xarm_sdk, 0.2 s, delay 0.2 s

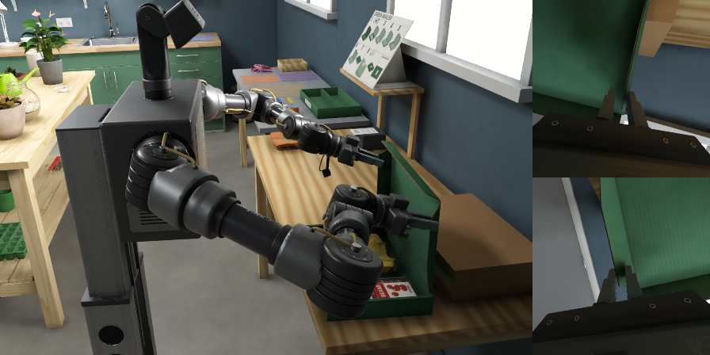R 643 -146 1093, 95 8 -30, -9 100 0, 16. L 630 233 1091, 93 -17 -32, 18 98 1, 21. Base. Camera 222 -1112 1658, 5 91 -41, 100 -7 -2
right.set_servo_cartesian([643.3, -145.9, 1093.3, -179.6, 72.3, -174.5])
right.set_gripper_position(121)
left.set_servo_cartesian([630.0, 232.6, 1091.3, 178.3, 71.5, 167.8])
left.set_gripper_position(160)
base.move(0.0, 0.0, 0.0)

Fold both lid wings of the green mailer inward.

right.set_servo_cartesian([638.1, -133.9, 1093.1, -180.8, 72.2, -182.8])
right.set_gripper_position(233)
left.set_servo_cartesian([630.1, 230.4, 1091.2, 178.3, 71.5, 167.1])
left.set_gripper_position(155)
